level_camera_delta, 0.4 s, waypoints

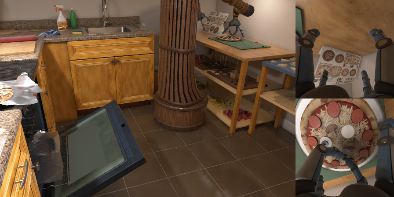R 1000 499 2790, -1 100 -1, 80 1 60, 14, tips 0 -17 163, 137 0 165, 0 17 163, -137 0 165. L 667 407 3018, 36 81 47, -91 41 -2, 195, tips 0 110 179, 110 0 179, 0 -110 179, -110 0 179. Base. Camera 1353, 0 43 90, 100 0 0

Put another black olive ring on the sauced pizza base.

R502516502502500499499i500500499r500500500 L500500500500500500500 B500500500
